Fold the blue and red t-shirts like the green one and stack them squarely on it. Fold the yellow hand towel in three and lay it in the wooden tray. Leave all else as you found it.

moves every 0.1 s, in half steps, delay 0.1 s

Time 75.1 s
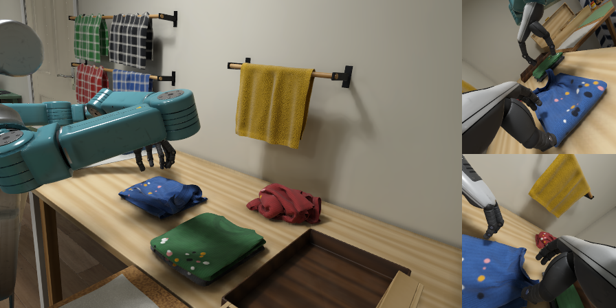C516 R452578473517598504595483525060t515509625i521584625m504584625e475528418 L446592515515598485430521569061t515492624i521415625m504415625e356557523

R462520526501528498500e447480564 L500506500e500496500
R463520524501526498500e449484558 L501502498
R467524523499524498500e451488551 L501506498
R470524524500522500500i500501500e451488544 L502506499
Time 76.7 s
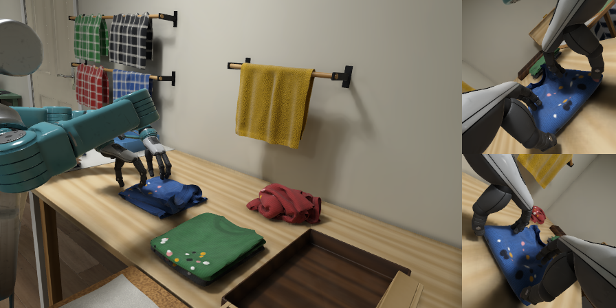C516 R431601488520598494594479472062t515509625i521585625m504585625e446535452 L447602514515598485430521569061t515492624i521415625m504415625e356561523

R500524500e503524503 L500520500
R500522500e505526503 L500520500
R500520500 L500520500
R500516500 L500516500
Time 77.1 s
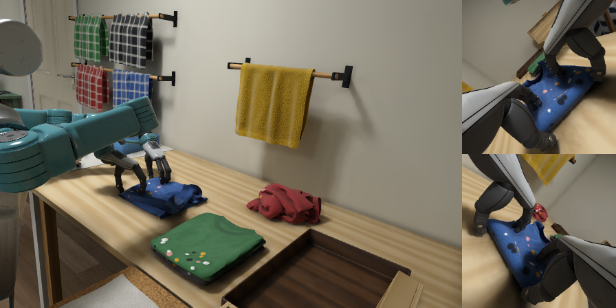C516 R431607488520598494594479472062t515509625i521585625m504585625e446540453 L447606514515598485430521569061t515492624i521415625m504415625e356564522

R500510500 L500510500
hold
Lt501500500
Li500499500
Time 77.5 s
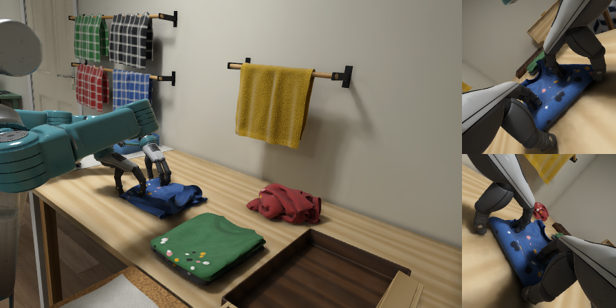C516 R431608488520598495594479472061t515509624i521585625m504585625e446541453 L446608514515598485430521569061t515491624i521415625m504415625e357565522

Rt500498500
hold
Rt501498500 Li499500500
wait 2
Rt501497500 Lt501501501
Li501500500
Rt500499500 Lt501499500
Rt500505500i500497500m500498500 Lt501494500i500503500m501502500
Rt501511500i500493500m500496500 Lt501487499i500508500m501504500
Rt501514499i499491499m500495499 Lt501480498i499512499m500506499
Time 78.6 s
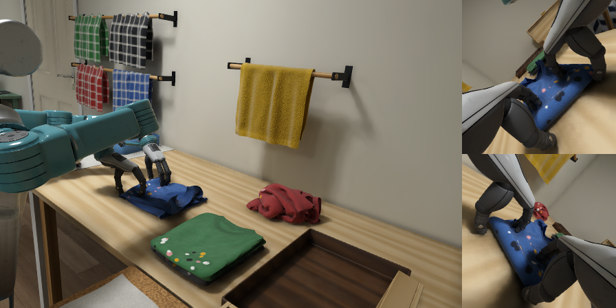C516 R431608488520598495594480472060t515510624i521584625m504585625e446541453 L446608514515598486430520569059t515490624i521416625m504416625e357564522

Rt501517498i499490499m500494499 Lt501486498m500506499
Ri500492499m500493499 Lt499508500i500497500m500500501
R500502500t500505500m500494500 L500500500t499513501i501493501m500498501
Rm500495500 Li501492501
